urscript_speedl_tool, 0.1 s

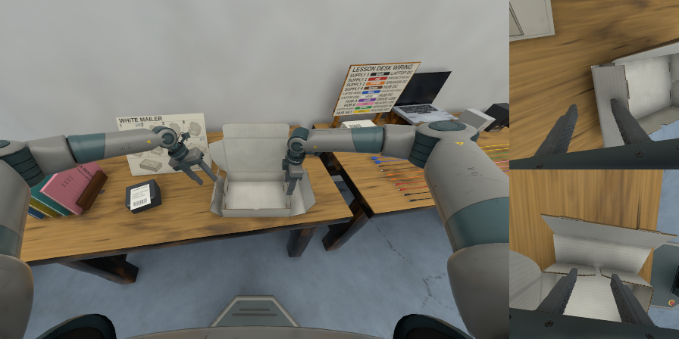R 155 617 472, 0 100 0, 1 0 -100, 63. L -213 594 487, 39 92 0, 92 -39 0, 62. Base. Head 0 47. Camera 699, 0 73 68, 100 0 0

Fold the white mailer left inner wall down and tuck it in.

speedl(in_tool([0.004, 0.000, 0.001, 0.00, 0.00, 0.00]), a=5) # right
rq_move(128) # right
speedl(in_tool([0.001, 0.130, 0.042, 0.67, 0.02, 0.00]), a=5) # left
rq_move(131) # left
set_base([0.000, 0.000, 0.00])
set_head([0.00, 0.00])
